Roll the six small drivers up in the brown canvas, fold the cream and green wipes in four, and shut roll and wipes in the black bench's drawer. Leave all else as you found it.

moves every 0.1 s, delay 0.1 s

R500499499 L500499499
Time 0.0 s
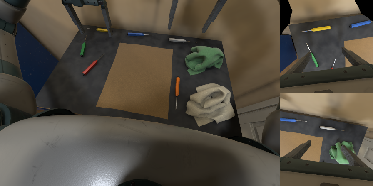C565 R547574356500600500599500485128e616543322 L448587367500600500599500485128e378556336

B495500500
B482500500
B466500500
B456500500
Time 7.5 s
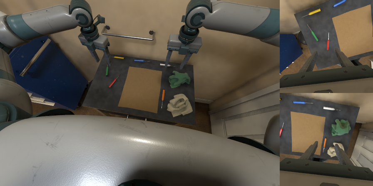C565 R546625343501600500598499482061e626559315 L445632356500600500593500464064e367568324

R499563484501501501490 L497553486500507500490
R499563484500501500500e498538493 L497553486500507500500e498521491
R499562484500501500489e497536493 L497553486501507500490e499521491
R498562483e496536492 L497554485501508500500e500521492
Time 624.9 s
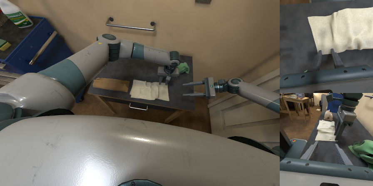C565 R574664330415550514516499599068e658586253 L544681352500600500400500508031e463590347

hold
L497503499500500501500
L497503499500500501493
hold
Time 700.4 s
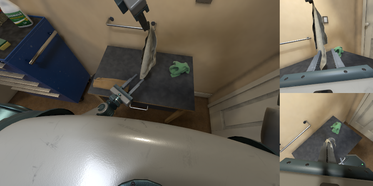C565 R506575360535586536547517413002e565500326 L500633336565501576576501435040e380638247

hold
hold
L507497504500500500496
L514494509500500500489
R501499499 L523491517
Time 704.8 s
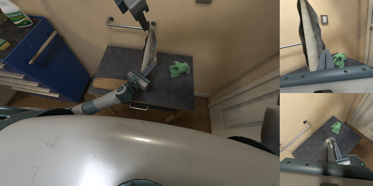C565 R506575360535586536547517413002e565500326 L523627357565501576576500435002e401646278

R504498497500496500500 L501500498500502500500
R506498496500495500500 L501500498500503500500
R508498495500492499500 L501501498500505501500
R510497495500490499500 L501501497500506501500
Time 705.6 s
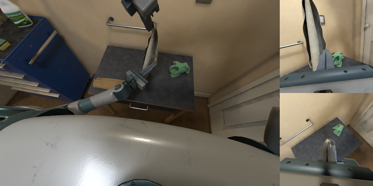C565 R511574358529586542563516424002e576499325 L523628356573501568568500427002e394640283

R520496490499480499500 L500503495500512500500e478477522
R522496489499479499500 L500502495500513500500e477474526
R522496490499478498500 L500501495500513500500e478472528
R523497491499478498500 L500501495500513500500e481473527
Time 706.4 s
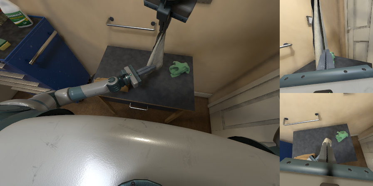C565 R525572353508586550593512464002e605503316 L523629353589501545545500411002e381625297

R523497490500479498500 L499499495500513500500e493486512
R523498491500479498500 L500498494500513500500
R524499491500478498500 L500498495500513500500
R524500491500478498500 L500497495500513500500
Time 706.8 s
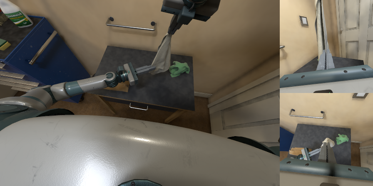C565 R532572350497586551599510489002e621508309 L522629352595501531531500405002e379621300

R524499491500478498500 L499497495500513500500
R523499490500478498500e541517469 L499496495500513501500
R523500491500478498500 L499496495500513502500
R523500491501478499500 L499495495500513504500
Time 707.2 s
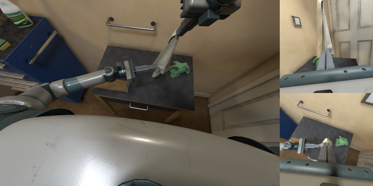C565 R540572347486587548599508515002e635514299 L522628351599501517517500401002e379619304

R523501491501478499500 L499495495500513506500
R523501491501478499500 L500495495500513509500
R523502491501478498500 L500494495500513511500
R523502491501478498500 L499494495500513512500e501454540
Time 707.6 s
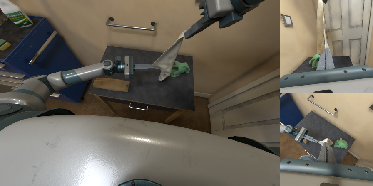C565 R547573345476587544593507537002e644520290 L522627349600507504504500400002e378612310

R522502491501478498500 L498493495500513512500
R522502491501478499500 L498493495500512512500
R522503491501478498500 L499493495501509513500
R522504491500478497500 L500492495502505514500
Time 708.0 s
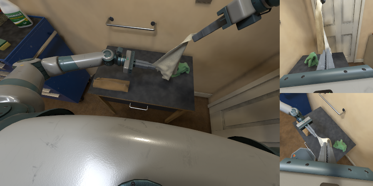C565 R555574342466587536578505562002e654529278 L522624348597521488488499401002e379594325

R521505491499478496500 L501491495502502515500
R521505491499478495500e507507488 L500491495502501515500
R520505491499478495500 L500490495502501515500
R521505491499479495500 L500490495502501515500e517432528
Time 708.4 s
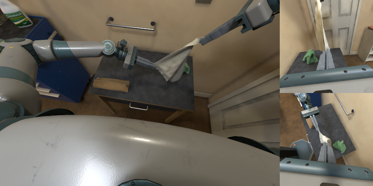C565 R562576340462588527562503578002e656532274 L522622347592536486485499401002e380580332

R520506491499480495500 L500490495503500515500
R521506491499482495500 L501489495503500515500
R520507491499484495500 L501489494503500515500
R519507491499485495500 L502488494502501515500
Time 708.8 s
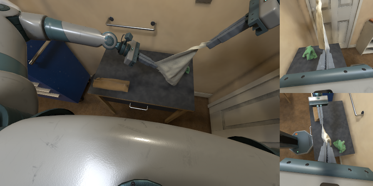C565 R570578337462591516540500592002e658534270 L523618345584553487485499401002e389550343

R519508491499486495500 L502488494502501515500
R519508492500487495500 L502488494502500515500
R518508492500488495500 L502488495502500515500e538441505
R518508491499489495500 L502488495502500515500e538446502
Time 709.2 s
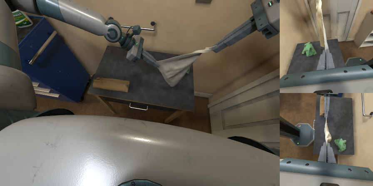C565 R576582334465593509524499597002e659536269 L524615343574566488485499401002e400527346

R517508492499493495500 L502488494503500515500
R517509492499496495500 L503488494503500515500
R516509492500499495500 L504487493503500514500
R516510492500500495500 L504486493502500514500
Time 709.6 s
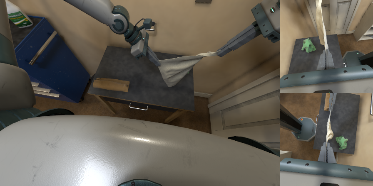C565 R582585332468595506516499599002e660537267 L525611342563577490485499401002e410514345

R516510492499500495500 L504486493502501514500
R516510492499500495500 L504486494502501515500
R515510492499500495500 L505486494502501515500e536474493
R514510493499500496500 L506485494502500514500
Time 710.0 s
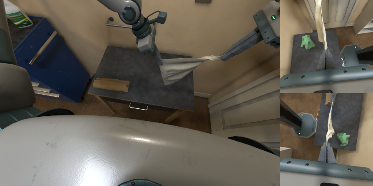C565 R587588330473596505516499599002e661539264 L527607341549587492485499401002e421503344

R513510492499500496500 L506486493502500514500
R512510493500500496500 L506486494503500514500
R511509493500500495500 L506487495502500513500
R510508494 L505488495502500511500
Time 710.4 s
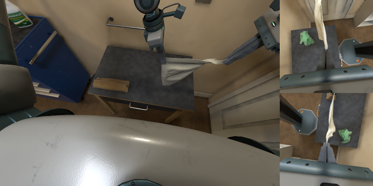C565 R593593328478598504516499599002e662541261 L529602339532595494485499401002e436492340

R509507495499500496500e501499497 L504489496502500509500
R507506495 L503490496502500508500
R505504496500500497500 L502492496501501507500
R504503496500500498500 L502493497501501506500
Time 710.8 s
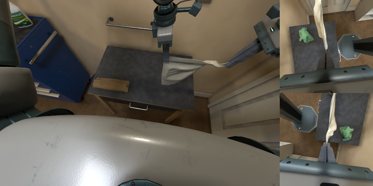C565 R596595326482598503516499599002e662540260 L531599338522597496485499401002e442489338

R503502497
R502501498 L500497498500500503500
R501501499500500499500
hold
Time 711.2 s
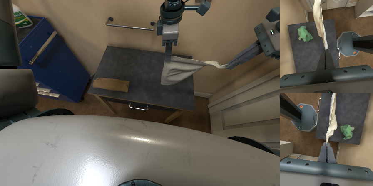C565 R597596326483598503516499599002e662541259 L532597337517599497485499401002e447488337

R499499499 L498499499
hold
hold
R497500498500500501500 L498497500
R495503498501500503500 L499495501
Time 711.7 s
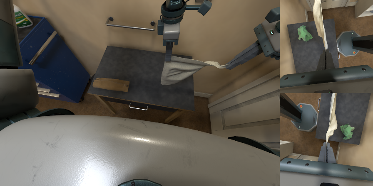C565 R597596326483599503516499599002e662541259 L532597337516599496485499401002e447488336

R491507498502501507500 L500492504e500498499
R487511497502502511500 L502488506e500498499
R484513497503503514500 L503485508
R481515497503503516500 L503483509
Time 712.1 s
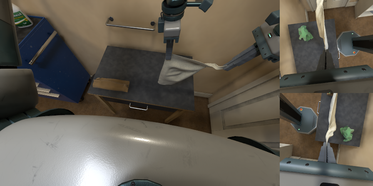C565 R594600325475597505517499599002e664544254 L533594339516599496485499401002e447487336

R480515497504503516500 L503482510
R479516497504503517500 L503482510
R480516496504502517500 L503482510
R480516496504502517500 L503482510
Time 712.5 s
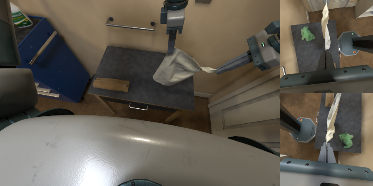C565 R589605325459591509520499598002e665547249 L534589342516599496485499401002e446487336

R480516496504503517500 L504482510
R479515497504503518500 L503482510e502499499
R476514501505504518500 L503484509501498500500
R473513505506505518500 L502485509501496500500
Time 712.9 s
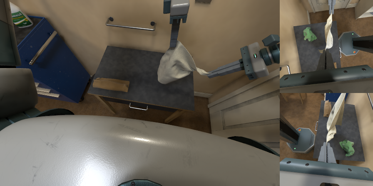C565 R582610324442580514523499597002e666551242 L535584346516599496485499401002e445487336

R470513508506505517500 L502486508501495499500
R468512510506506517500 L501486508500495499500
R468512511506506517500 L501486508500494500500
R468512510507506518500 L501486508500494500500
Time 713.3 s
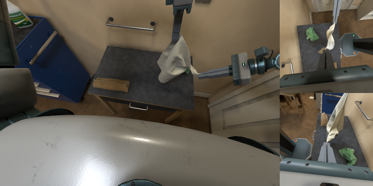C565 R571616327427564524529498596002e666556241 L536578349517599498491499400002e445485335

R469512510507506518500 L502486507500494500500
R470512509507506518500 L502486507500494500500
R471511509506506516500e496524513 L502486506500495500500e505496496
R474510509505505515500e495527512 L501488506500495500500
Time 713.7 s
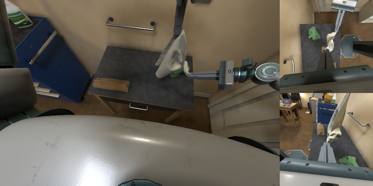C565 R561620330417545533536498593002e665563244 L537574352516599499498499400002e446484333

R480508507504504511500 L500490505
R486506504503503508518 L500493503500497500500
hold
R496500500501501502500
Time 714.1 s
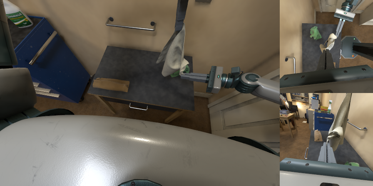C565 R555623332413533538540499592020e663570245 L538571354516599499502499400002e447483332

hold
R498499499500500500520
hold
R499499499500501500500
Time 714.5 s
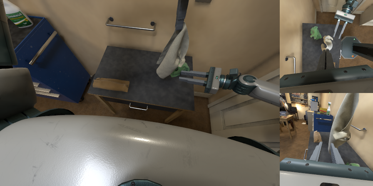C565 R555623333413531539541499591040e663571245 L538571354516599499502499400002e447483332

R501501498501503502500
R504503496502505503500
R505505495503506504500e499516481
R505505495503506504500e499517479
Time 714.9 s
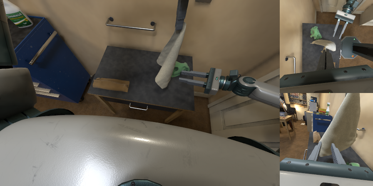C565 R556624332414529542544499590040e663573242 L538571354516599499502499400002e447483332

R504505495503506504500e497519480
R504504495503506504500e496520478
R505504495503506503500e495521476
R505504495503507504500e493525473
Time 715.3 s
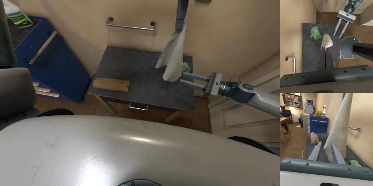C565 R557626331416524549550498587040e662579234 L538571354516599499502499400002e447483332

R506505495503507504500e491527472
R506505495503507504500e490528471
R507506494503507504500e488528469
R508506493503509505500e484531465
